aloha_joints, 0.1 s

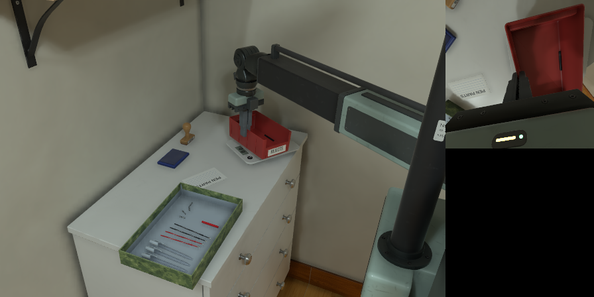R joints -59 293 0 -90 -1, 470 696 900, 0 0 -100, 86 -51 0, 2. Torso joints 656. Camera -672 214 1587, 77 38 -52, 44 -90 -1
[-1.027, 0.293, 0.002, -1.571, -0.011, 0.02, 0.656]

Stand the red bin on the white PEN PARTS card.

[-1.086, 0.280, 0.003, -1.570, -0.065, 0.00, 0.656]
